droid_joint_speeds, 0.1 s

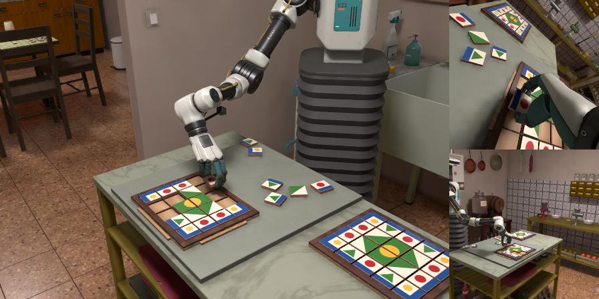R joints 33 26 64 52 -78 -55, 553 -373 73, -1 0 -100, 73 68 0, 46, tips 15 17 124, 24 78 125, 6 78 125, -10 43 56, -22 42 51. Torso joints 441. Base. Camera 1690 -73 751, -87 -20 -45, -21 98 -3

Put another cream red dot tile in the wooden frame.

[0.41, -0.19, -0.70, -0.21, 0.04, -0.49, 0.68, 0.000, 0.000, 0.000, 0.000, 0.000, 0.000, 0.000, 0.000, 0.000, 0.000, 0.000, 0.000, 0.000, 0.000, 0.000, 0.000, 0.000, 0.000, 0.00]
